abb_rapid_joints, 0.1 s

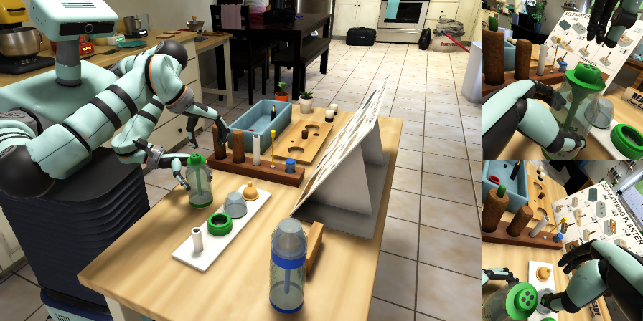R joints 102 61 -50 103 112 -94 56, 570 -96 976, -1 -1 -100, 79 61 -1, 45, tips 13 11 104, 18 70 105, 4 68 105. L joints 136 12 -109 102 -162 111 -9, 535 -103 862, 74 -45 -51, -52 -85 0, 53, tips 13 -7 105, 18 -73 105, 4 -73 105. Torso joints 96. Base. Camera 875 -727 1331, -29 81 -51, 95 31 -4
T_ROB_R: MoveAbsJ [102.2,61.5,-50.3,102.6,112.1,-94.0,56.4], vmax, fine, tool0;
T_ROB_R: g_MoveTo 45.1;
T_ROB_R: Set_thumb [13.3,10.8,104.0];
T_ROB_R: Set_index [18.4,69.5,105.2];
T_ROB_R: Set_middle [3.6,67.6,104.7];
T_ROB_L: MoveAbsJ [136.4,12.0,-109.4,102.3,-161.8,111.4,-9.1], vmax, fine, tool0;
T_ROB_L: g_MoveTo 53.1;
T_ROB_L: Set_thumb [13.4,-7.5,104.5];
T_ROB_L: Set_index [17.6,-72.9,105.2];
T_ROB_L: Set_middle [3.8,-73.4,105.3];
Set_torso [95.6];
Set_base [0.0,0.0,0.0];

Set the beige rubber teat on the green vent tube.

T_ROB_R: MoveAbsJ [99.5,55.6,-52.1,96.0,104.0,-90.3,54.5], vmax, fine, tool0;
T_ROB_R: g_MoveTo 48.3;
T_ROB_R: Set_thumb [12.3,8.8,104.0];
T_ROB_R: Set_index [18.2,69.8,105.2];
T_ROB_R: Set_middle [3.7,69.2,104.8];
T_ROB_L: MoveAbsJ [136.5,12.0,-109.4,102.4,-161.7,111.4,-9.1], vmax, fine, tool0;
T_ROB_L: g_MoveTo 38.3;
T_ROB_L: Set_thumb [17.2,-54.5,86.8];
T_ROB_L: Set_index [17.0,-41.3,98.7];
T_ROB_L: Set_middle [3.3,-56.0,101.9];
Set_base [-0.1,0.0,0.0];
